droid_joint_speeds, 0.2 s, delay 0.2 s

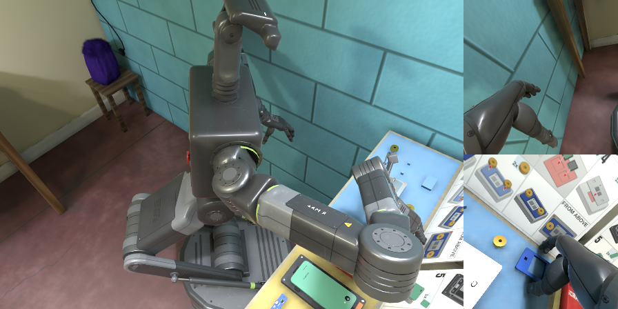R joints 118 48 -125 126 56 -87 126, 456 -258 821, 1 -2 -100, 73 -69 2, 78, tips 15 1 124, 24 95 125, 6 92 125, -10 40 66, -22 39 60. L joints 46 84 -111 131 -27 -51 110, 238 325 611, 0 0 -100, -100 0 0, 96, tips 15 12 123, 21 -106 124, 4 -106 125, -13 -107 122, -28 -104 102. Torso joints 194. Base. Camera 51 -672 1688, -1 66 -75, 99 -8 -9

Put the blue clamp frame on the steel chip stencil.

[0.09, 0.04, 0.06, 0.03, 0.10, -0.05, -0.08, 0.20, 0.000, 0.000, 0.000, 0.000, 0.000, 0.000, 0.000, 0.000, 0.000, 0.000, 0.000, 0.000, 0.000, 0.000, 0.000, 0.00, 0.00, 0.00, 0.00, 0.00, 0.00, 0.00, 0.00, 0.000, 0.000, 0.000, 0.000, 0.000, 0.000, 0.000, 0.000, 0.000, 0.000, 0.000, 0.000, 0.000, 0.000, 0.000, 0.000, 0.000, 0.000, 0.00]
